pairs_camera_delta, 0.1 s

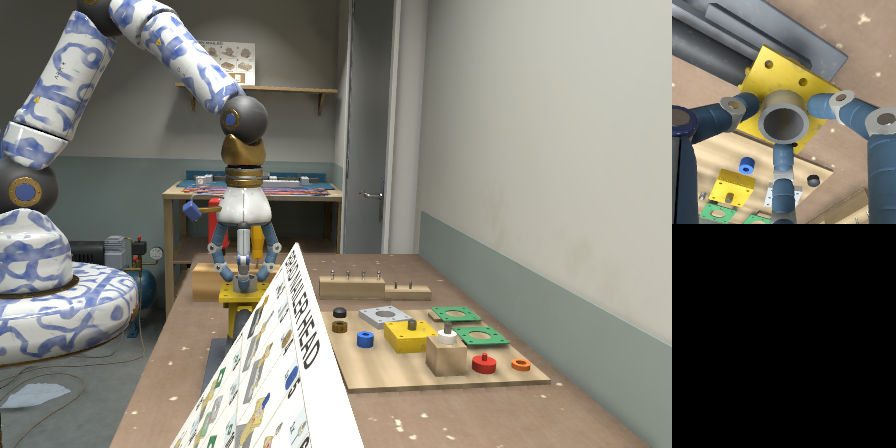R -150 85 898, -3 98 18, -14 -18 97, 43, tips 0 -30 146, 25 15 145, -26 14 146. Base. Camera 400, 3 -98 -18

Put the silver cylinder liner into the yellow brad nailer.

position x=+1 y=-13 z=-2 rotation rx=+0.5 ry=-0.1 rz=+0.5 grip=+4 thumb thumb_x=+0 thumb_y=-2 thumb_z=+1 index index_x=+3 index_y=+1 index_z=+1 middle middle_x=-1 middle_y=+1 middle_z=+1 | base forward=+0 left=+0 turn_left=+0.0
